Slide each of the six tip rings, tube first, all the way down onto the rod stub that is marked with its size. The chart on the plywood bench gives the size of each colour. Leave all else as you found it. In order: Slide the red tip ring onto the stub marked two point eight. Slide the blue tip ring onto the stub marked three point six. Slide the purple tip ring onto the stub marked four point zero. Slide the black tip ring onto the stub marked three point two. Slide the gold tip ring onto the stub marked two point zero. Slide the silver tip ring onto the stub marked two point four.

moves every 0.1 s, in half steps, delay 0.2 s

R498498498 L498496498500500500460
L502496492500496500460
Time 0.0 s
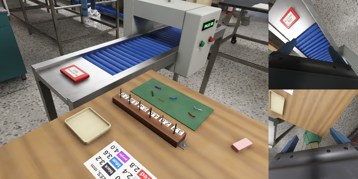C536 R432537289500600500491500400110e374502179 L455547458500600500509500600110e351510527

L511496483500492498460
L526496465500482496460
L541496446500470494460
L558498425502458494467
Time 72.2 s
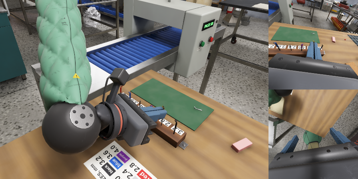C536 R432537288500600500491500400110e374502179 L520571330578534553556500417002e433494406

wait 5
L498498502
L498500500
L498502500
L498502502
L498502502
L498502502
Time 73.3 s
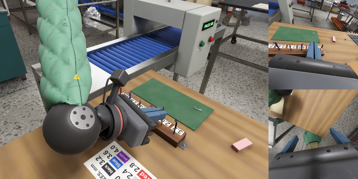C536 R432537288500600500491500400110e374502179 L520571330578534553556500417002e433495406

L498502502
L498504502
hold
hold
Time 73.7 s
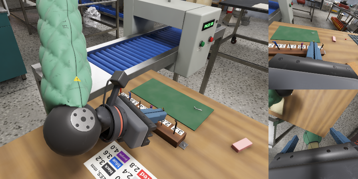C536 R432537288500600500491500400110e374502179 L520572330578534553556500417002e433495405

hold
hold
hold
L498500502
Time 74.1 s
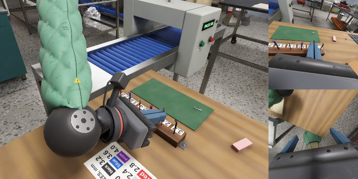C536 R432537288500600500491500400110e374502179 L520573330578534553556500417001e433496405

L498502502
hold
hold
hold
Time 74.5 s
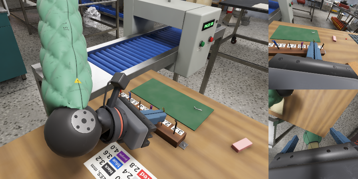C536 R432537288500600500491500400110e374502179 L520573330578534553556500417001e433496405

L498498502
L498500502
L498502502
L498504502
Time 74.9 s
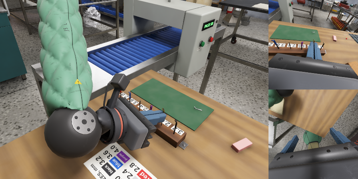C536 R432537288500600500491500400110e374502179 L520574330578534553556500417001e433496405

L498504502
L498504502
L498502502
L498502502
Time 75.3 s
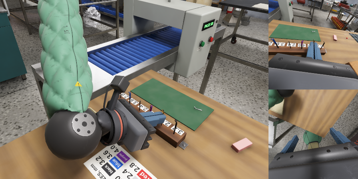C536 R432537288500600500491500400110e374502179 L520575330578534553556500417001e434497405

hold
hold
hold
hold
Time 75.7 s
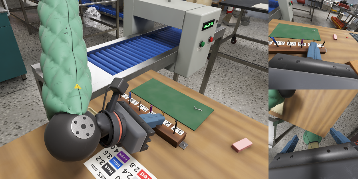C536 R432537288500600500491500400110e374502179 L519576329578534553556500417000e434497405

hold
hold
L498496502
hold
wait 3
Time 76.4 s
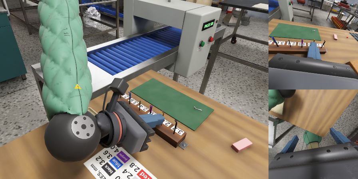C536 R432537288500600500491500400110e374502179 L519576330578534553556500417000e434497405

L498496502500500500516
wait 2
L498498502
hold
L502498506
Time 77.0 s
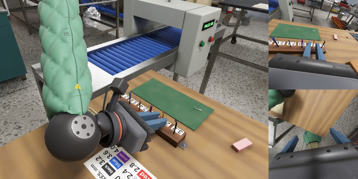C536 R432537288500600500491500400110e374502179 L520576330578534553556500417016e434497405

L504496506
L502496506
hold
hold
L500496502
